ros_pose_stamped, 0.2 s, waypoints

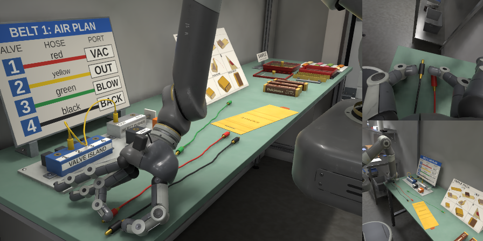R 434 245 12, 0 74 -67, 97 16 18, 22, tips 0 -24 158, 30 125 157, 0 22 160, -30 123 158. Camera 14 598 406, 58 -75 -34, -79 -61 1
pose: {position: {x: 0.4336, y: 0.2449, z: 0.0119}, orientation: {x: -0.562, y: -0.720, z: -0.320, w: 0.250}}
gripper: {position: 0.0224}
thumb: {thumb_x: 0.0000, thumb_y: -0.0236, thumb_z: 0.1576}
index: {index_x: 0.0303, index_y: 0.1245, index_z: 0.1566}
middle: {middle_x: 0.0000, middle_y: 0.0221, middle_z: 0.1603}
ring: {ring_x: -0.0303, ring_y: 0.1234, ring_z: 0.1582}

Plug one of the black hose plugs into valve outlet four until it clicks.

pose: {position: {x: 0.4338, y: 0.2450, z: 0.0118}, orientation: {x: -0.562, y: -0.720, z: -0.321, w: 0.250}}
gripper: {position: 0.0140}
thumb: {thumb_x: 0.0000, thumb_y: -0.0196, thumb_z: 0.1576}
index: {index_x: 0.0303, index_y: 0.1243, index_z: 0.1570}
middle: {middle_x: 0.0000, middle_y: 0.0171, middle_z: 0.1603}
ring: {ring_x: -0.0303, ring_y: 0.1253, ring_z: 0.1569}
